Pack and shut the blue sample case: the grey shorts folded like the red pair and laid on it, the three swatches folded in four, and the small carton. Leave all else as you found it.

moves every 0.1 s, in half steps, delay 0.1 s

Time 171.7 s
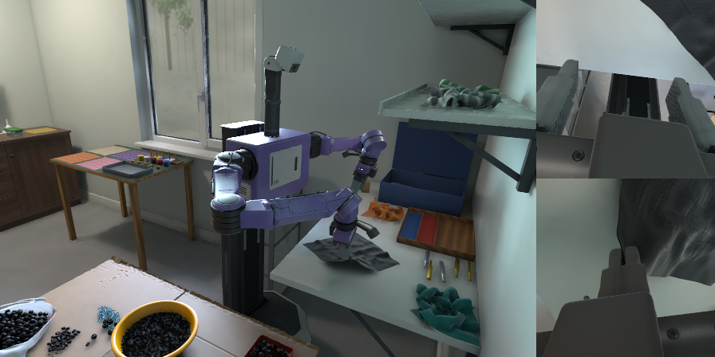C519 R565646471513597523547474584003e475595444 L591620548483598511446500416084e623585620

R475506455 L470498465500494500500e503502451
L485500481e502506479
L497500497
R501498502
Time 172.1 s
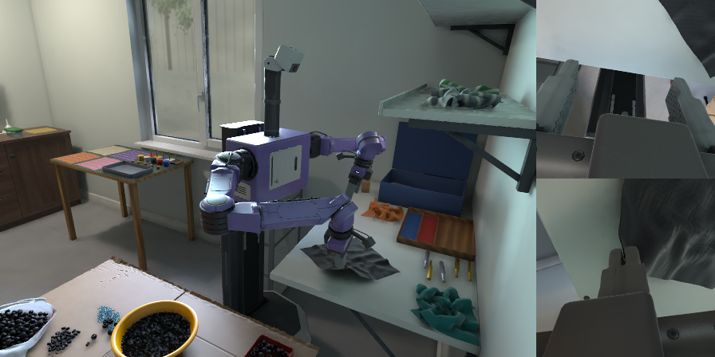C519 R560647462513596523548474583003e469596444 L585620540482598511449501414084e624585611

hold
hold
hold
L510506483498514499496
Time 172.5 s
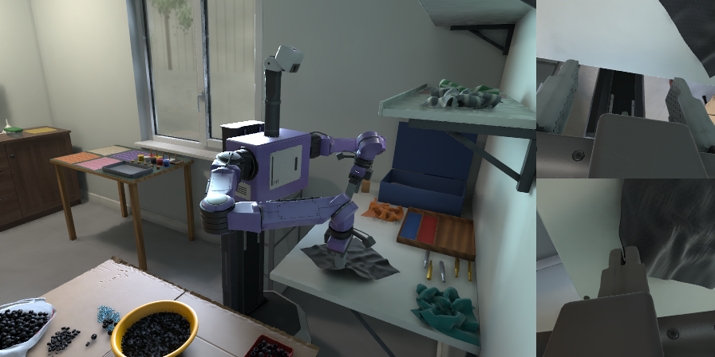C519 R560647462513597522548474584003e469596444 L585620541482598510450500414084e624585611

L520514467495528497492
L527520453492538494500
L528522451490540494496
L528520451490540494500e498530461
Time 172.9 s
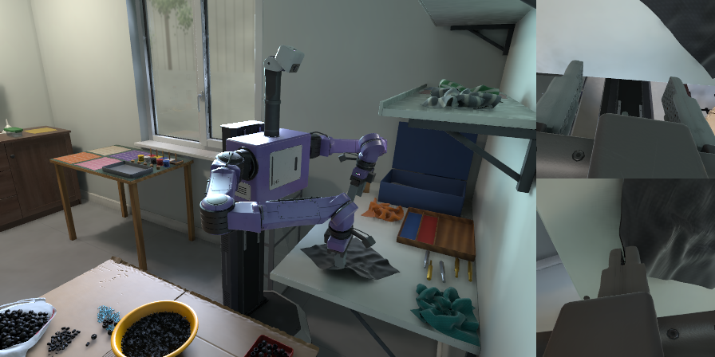C519 R560647462513597522548474584003e469596444 L587622536485598511439499421076e624587607

L528520453490540494496e496532462
L526520451492540494500e493538458
L526520451492540494496e491536459
L526520451492540494500e489538461
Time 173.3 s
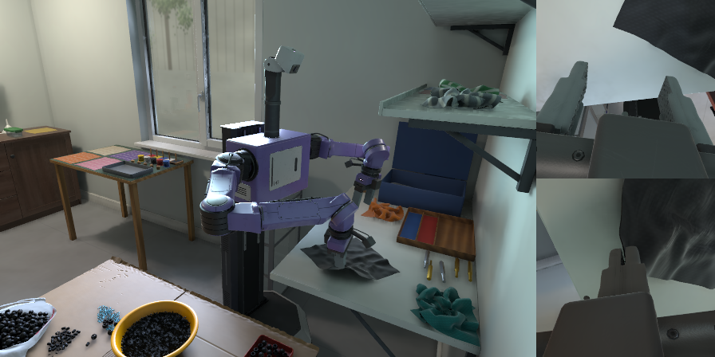C519 R560647462513597522548474584003e469596444 L592626527490599508421497439068e623592600

L528522451490540492496e491532469
L528520451490540492500e490528470
L528520451490540494496e490522472
L526520451490540494500e488526470
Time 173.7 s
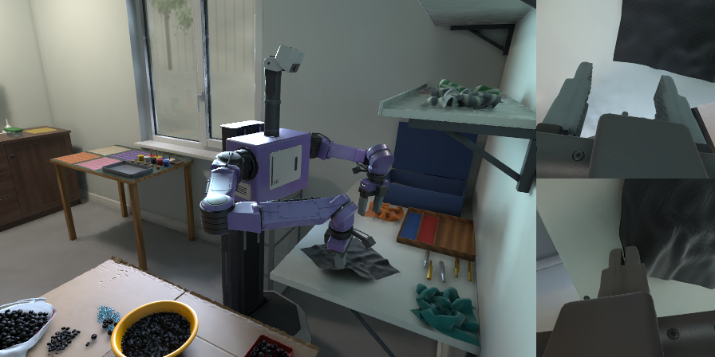C519 R560647462513597522548474584003e469596444 L597629519496600505408498460060e622598594

L525520449490540494497e488524472
L525522447493540496500
L526522445497540497496
L526524443499540498500
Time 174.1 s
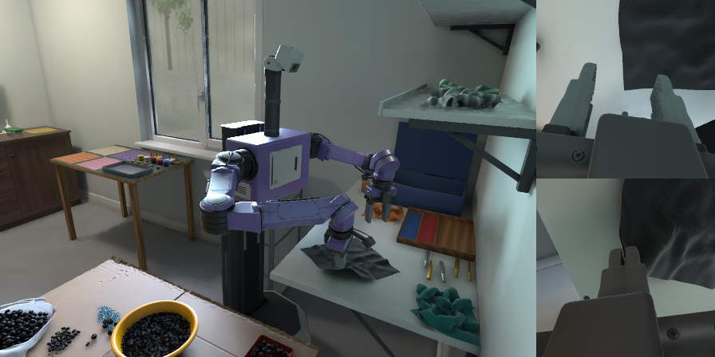C519 R560647462513597522548474584003e469596444 L602633510499600501401499484053e619602588

L525524441499540498497e479514454
L523526442498540501500
L524524444498540501497
L524524444498540501500
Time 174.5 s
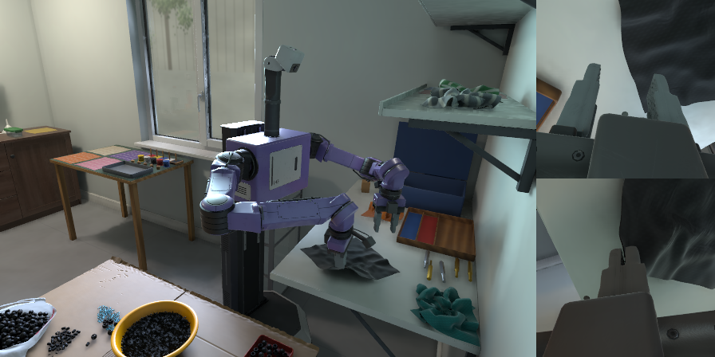C519 R560647462513597522548474584003e469596444 L607638500500600501400500509046e616605580

L524524444498540499496
L523526442498540499500e470502450
L522524446498538499500e475490455
L517516462499528498500
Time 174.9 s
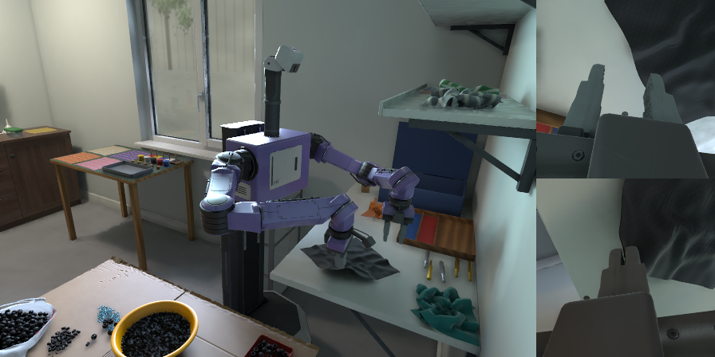C519 R560647462513597522548474584003e469596444 L611642490499600501406499533039e610608571

hold
L503500495
hold
hold
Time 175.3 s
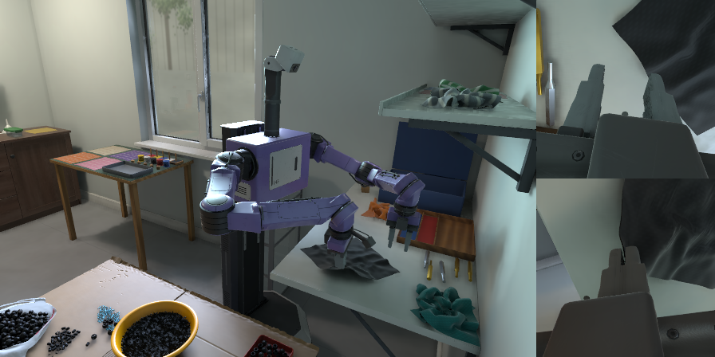C519 R560647462513597522548474584003e469596444 L613644485500600501411500545039e608606567

L500520485501498502500
L501542473502496506497
L500560463502494508500
L500562463502494508500e459510457
